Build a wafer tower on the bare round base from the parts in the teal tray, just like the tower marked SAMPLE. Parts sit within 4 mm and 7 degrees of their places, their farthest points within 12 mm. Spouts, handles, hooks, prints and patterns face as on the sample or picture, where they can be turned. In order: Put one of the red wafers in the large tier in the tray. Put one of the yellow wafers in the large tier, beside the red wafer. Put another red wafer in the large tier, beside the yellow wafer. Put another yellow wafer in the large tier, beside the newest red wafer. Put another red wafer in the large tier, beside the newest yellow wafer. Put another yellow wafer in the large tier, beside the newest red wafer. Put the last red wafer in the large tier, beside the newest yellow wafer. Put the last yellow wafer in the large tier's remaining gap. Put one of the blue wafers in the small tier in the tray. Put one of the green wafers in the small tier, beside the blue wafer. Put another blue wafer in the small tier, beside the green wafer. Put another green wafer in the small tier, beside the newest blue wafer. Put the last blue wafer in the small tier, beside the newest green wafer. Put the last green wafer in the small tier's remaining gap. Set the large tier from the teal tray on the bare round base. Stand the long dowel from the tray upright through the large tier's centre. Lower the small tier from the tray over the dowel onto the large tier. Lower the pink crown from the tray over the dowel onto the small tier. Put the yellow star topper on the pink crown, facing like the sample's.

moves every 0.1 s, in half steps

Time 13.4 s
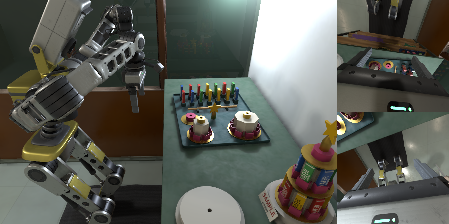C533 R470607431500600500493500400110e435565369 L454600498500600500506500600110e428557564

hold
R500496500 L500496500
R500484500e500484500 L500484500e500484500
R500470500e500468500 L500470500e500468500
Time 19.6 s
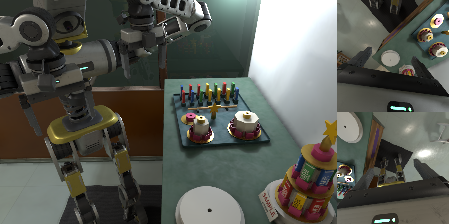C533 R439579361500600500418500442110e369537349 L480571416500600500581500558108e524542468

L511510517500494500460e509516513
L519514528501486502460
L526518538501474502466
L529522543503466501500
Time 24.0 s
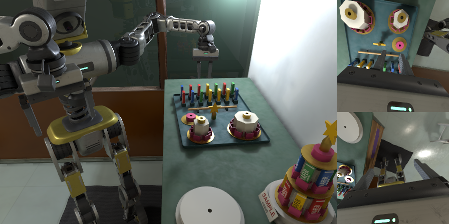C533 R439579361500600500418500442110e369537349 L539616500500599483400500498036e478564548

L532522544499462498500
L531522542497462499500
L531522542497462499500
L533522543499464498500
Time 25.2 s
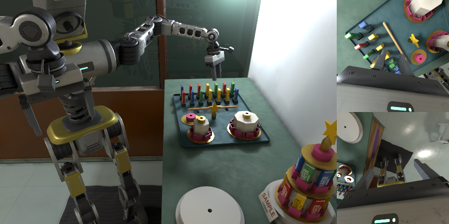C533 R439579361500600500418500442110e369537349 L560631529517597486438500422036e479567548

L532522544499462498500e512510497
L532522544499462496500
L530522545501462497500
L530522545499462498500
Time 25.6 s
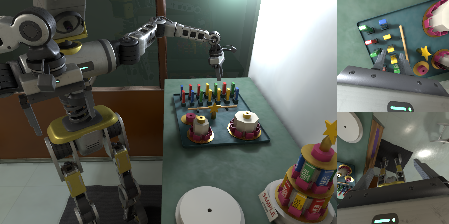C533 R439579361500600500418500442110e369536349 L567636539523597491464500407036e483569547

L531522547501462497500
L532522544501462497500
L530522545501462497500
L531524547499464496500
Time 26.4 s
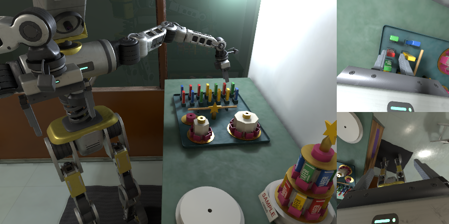C533 R439579361500600500418500442110e369536349 L579647556528596502508500400036e495573542

L503506505
hold
hold
L500502500
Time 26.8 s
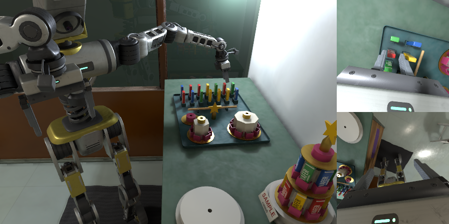C533 R439579361500600500418500442110e369536349 L579647557528596502508500400036e496574541

L498506501
L500508500e501508502
L500506500e500508500
Le500502500
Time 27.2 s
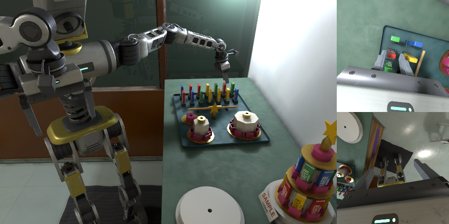C533 R439579361500600500418500442110e369537349 L579649557528596502508500400036e496575541

hold
hold
L500506500
L500514500
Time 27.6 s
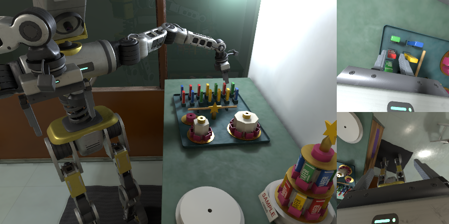C533 R439579361500600500418500442110e369537349 L579649557528596502508500400036e496575541

L500524500
L498528501
L499524503
L501516502
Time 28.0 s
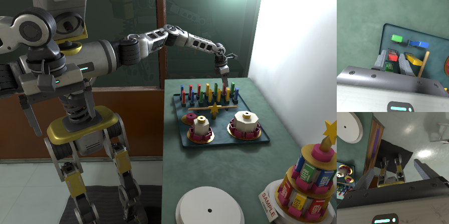C533 R439579361500600500418500442110e369537349 L579655557528596502508500400036e497577541

L500508500
hold
hold
L500500500
L500500500500500500487
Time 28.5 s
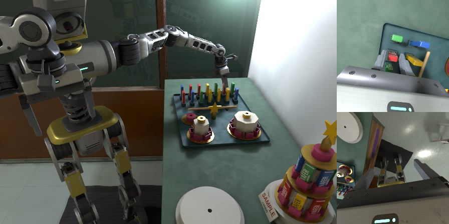C533 R439579361500600500418500442110e369537349 L579655557528596502508500400036e497578540

hold
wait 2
L500498500
L500482500
L500462500
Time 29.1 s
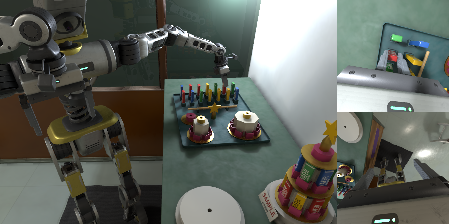C533 R439579361500600500418500442110e369537349 L579654557528596502508500400025e497577541

L501434497e488482511
L503412491
L506404477
L510410462
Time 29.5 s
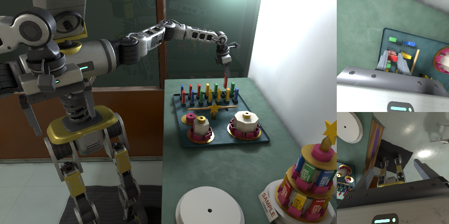C533 R439579361500600500418500442110e369536349 L579636555528596502508500400025e494570542

L519430439
L525454418
L530478405e527498482
L531496402
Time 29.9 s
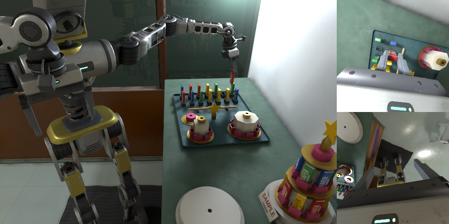C533 R439579361500600500418500442110e369537349 L584625538528596503508500400025e497566540

L530504401
L530504401
L530504401
L530506401
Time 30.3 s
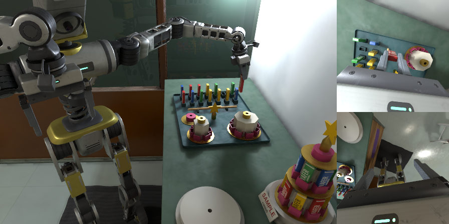C533 R439579361500600500418500442110e369537349 L591626516528596503508500400025e506567533

L531506402
L531506402
L530504401
L529504403
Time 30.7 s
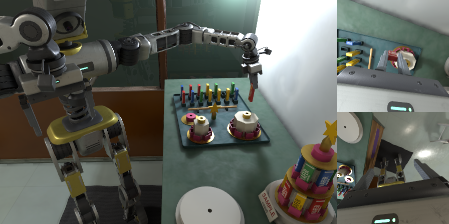C533 R439579361500600500418500442110e369537349 L598627494527596502508500400025e517572522

L525504416
L522504428
L514504450
L509506470
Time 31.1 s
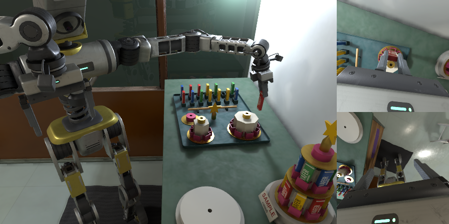C533 R439579361500600500418500442110e369537349 L603628478527596502508500400025e524577511

L506508487
L502508496
hold
hold
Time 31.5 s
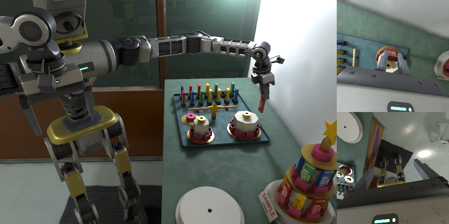C533 R439579361500600500418500442110e369537349 L603629476528596502508500400025e525578509

L500500500
hold
L500502500
L500516500
L497534499
L497556499
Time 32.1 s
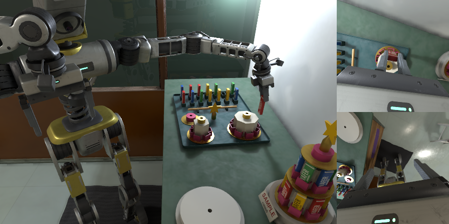C533 R439579361500600500418500442110e369537349 L603633476528596502508500400025e525578510

L496570501
L497564499502498499500
L497550499
L500540500500500500500
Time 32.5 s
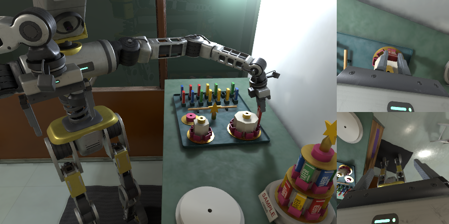C533 R439579361500600500418500442110e369537349 L602647476528596503509501400025e525581509

L500534500e504500492
L500532500e505504489
L500526500e504506492
L498516501
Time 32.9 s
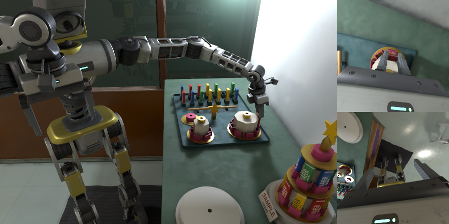C533 R439579361500600500418500442110e369536349 L602654476528596503509501400025e525582507

L500502500
hold
hold
L500500500500500500509
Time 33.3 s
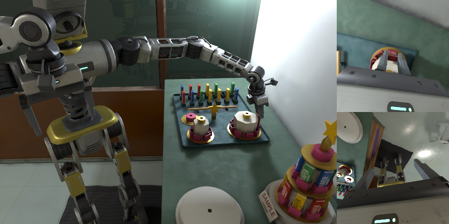C533 R439579361500600500418500442110e369536349 L602654476528596503509501400025e525582507

hold
hold
hold
L500498500
L500482500
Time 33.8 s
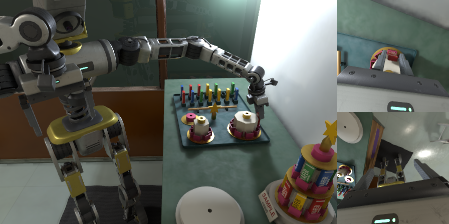C533 R439579361500600500418500442110e369536349 L602654476528596503509501400034e525582507

L499460506
L491442526499500503500
L483438550501500504500
L473462578499500506500
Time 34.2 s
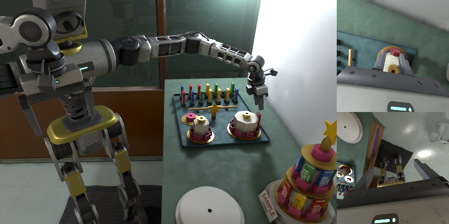C533 R439579361500600500418500442110e369536349 L600643482526596503509501400034e523577513

L465488595497500507500
L462502605498500508500
L462506605500500507500
L464506604500500507500
